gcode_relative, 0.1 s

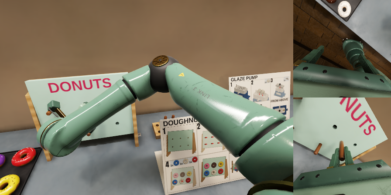R 568 -98 266, 74 -48 -46, 6 -64 77, 15. L 338 310 320, 0 0 -100, 0 -100 0, 110. Base. Head -34 36. Camera 126 -48 628, 67 -45 -59, -56 -83 0

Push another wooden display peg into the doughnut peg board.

T1 G91 G1 X9.1 Y7.3 Z-1.8 A-1.4 B-1.5 C0.8 S0.0
